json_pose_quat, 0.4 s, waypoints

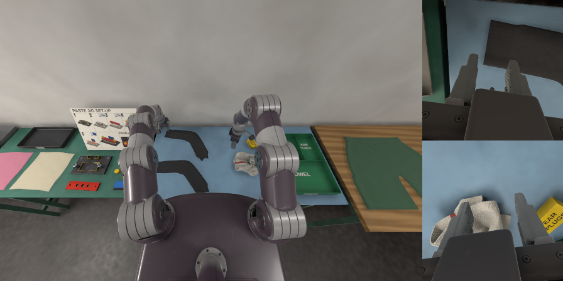R 511 -154 104, -1 -1 -100, 90 -44 -1, 56. L 648 330 87, 23 5 -97, -10 -99 -8, 38. Base. Head 0 56. Camera 16 1 862, 56 0 -83, 0 -100 0
{"right": {"position": [0.511, -0.154, 0.104], "rotation": [0.000, 0.848, 0.529, -0.008], "gripper": 0.056}, "left": {"position": [0.648, 0.330, 0.087], "rotation": [0.033, -0.991, 0.054, -0.115], "gripper": 0.038}, "base": [0.000, 0.000, 0.000], "head": [0.001, 0.971]}

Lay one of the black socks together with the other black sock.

{"right": {"position": [0.489, -0.059, 0.097], "rotation": [-0.001, 0.713, 0.701, -0.007], "gripper": 0.048}, "head": [0.002, 0.972]}
